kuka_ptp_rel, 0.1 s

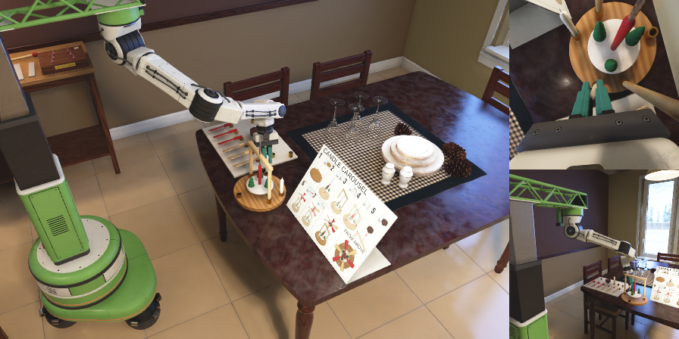R joints 67 72 -109 75 -121 78 124, 757 -289 106, -9 -32 -94, -97 26 0, 12. Torso joints 555. Base. Camera 30 -1498 1264, 37 67 -65, 88 -48 0

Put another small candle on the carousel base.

PTP_REL {A1 -0.08, A2 -0.16, A3 -0.06, A4 -0.25, A5 -0.09, A6 -0.16, A7 -0.05}
GRIP(0.3)
